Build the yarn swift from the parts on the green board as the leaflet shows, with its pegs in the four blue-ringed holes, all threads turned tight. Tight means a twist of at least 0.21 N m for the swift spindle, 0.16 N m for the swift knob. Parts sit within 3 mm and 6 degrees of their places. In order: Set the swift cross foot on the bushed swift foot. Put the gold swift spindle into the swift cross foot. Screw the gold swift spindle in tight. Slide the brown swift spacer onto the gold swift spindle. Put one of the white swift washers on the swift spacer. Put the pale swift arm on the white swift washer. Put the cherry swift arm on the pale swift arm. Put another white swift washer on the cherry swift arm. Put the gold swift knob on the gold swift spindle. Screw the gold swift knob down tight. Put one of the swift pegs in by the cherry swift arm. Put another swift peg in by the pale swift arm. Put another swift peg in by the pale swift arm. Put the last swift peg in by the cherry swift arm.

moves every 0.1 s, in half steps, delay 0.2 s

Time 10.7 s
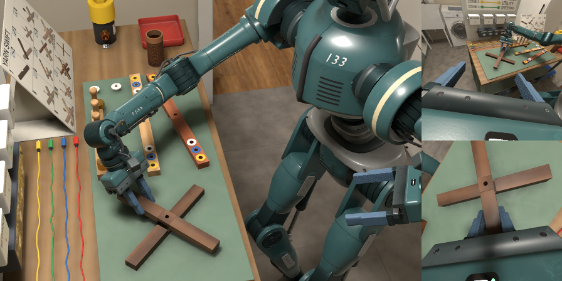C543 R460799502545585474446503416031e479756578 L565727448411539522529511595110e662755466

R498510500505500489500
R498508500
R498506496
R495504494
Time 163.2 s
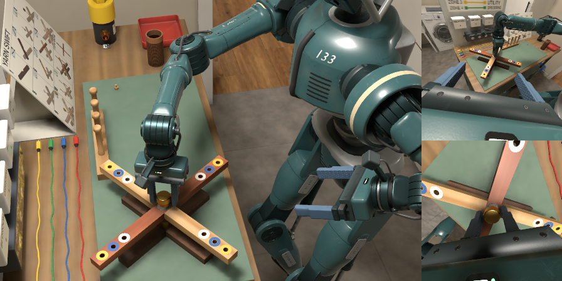C543 R472782492501600499400501507040e486731566 L546727453416539537545511589110e645755453

R500500500500394502500
R500500500500392502500
R500500500500392502500
R500500500500392502500
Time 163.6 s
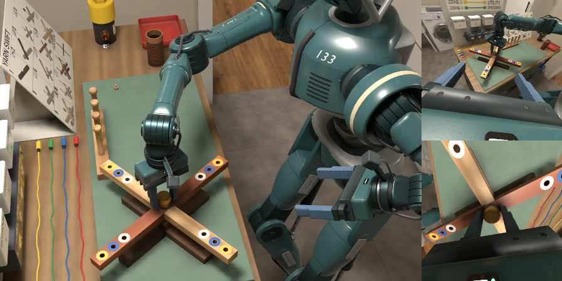C543 R472782492500600498424499435040e485731567 L545727453416539537545511589110e645755453

R500500500500394502500
R500500500500394504500
R500500500500394504500
R500500500502394502500
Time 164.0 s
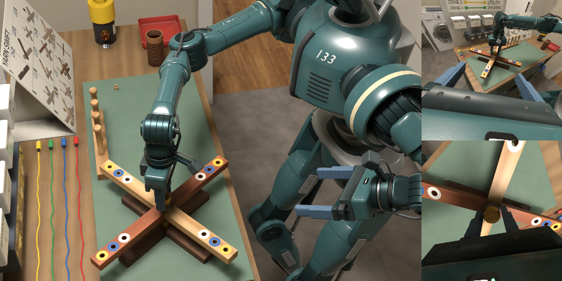C543 R472782492501600498492498400040e485729567 L545727453416539537545511589110e645755453

R500500500502394502500
R500498500500392502500
R500498500500400502500
R500500500500436502500
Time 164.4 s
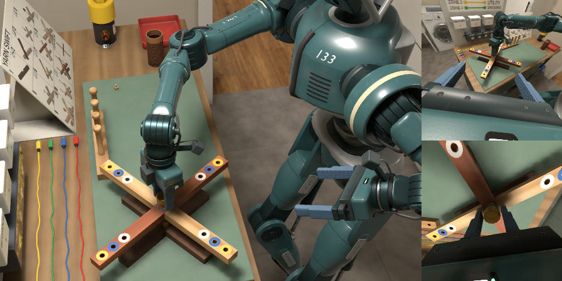C543 R472782492501600499564498423040e485727567 L545727453416539537545511589110e645755453

hold
R500500500500496500500
hold
R500500500500500500460
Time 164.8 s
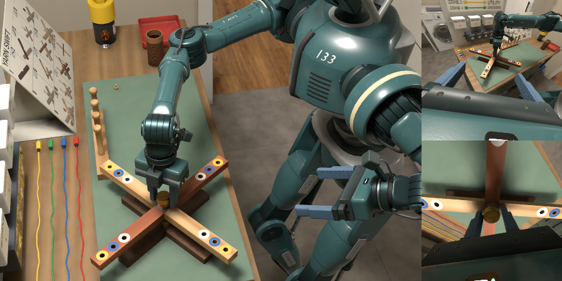C543 R472782492500600498592499461040e485727567 L546727453416539537545511589110e645755453

hold
hold
hold
R500502500500524500500
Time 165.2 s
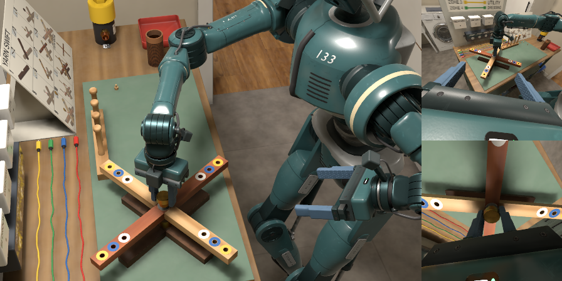C543 R472781492500600498592499462033e485727567 L546727453416539537545511589110e645755453

R500502500500566498500
R500502500500594498500e502512500
R500502500500604496500
R500502500498606496500
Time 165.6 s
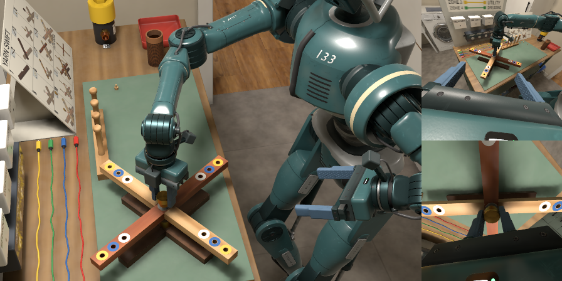C543 R472781492500600498582499443032e485727567 L546727453416539537545511589110e645755453

R500502500498606496500
R500502500498608496500
R500502500496608496500
R500502500496606496500
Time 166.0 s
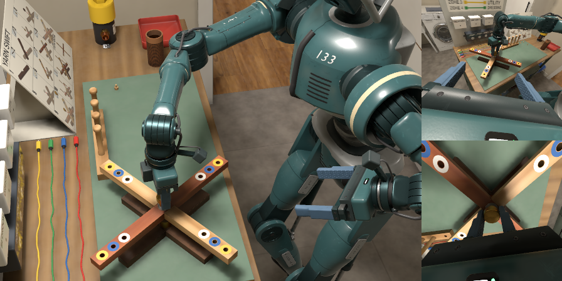C543 R472782492500600499520499402032e485728566 L546727453416539537545511589110e645755453

R500502500496606496500
R500502500498608498500
R500502500498608498500
R500502500498606498500e500512502
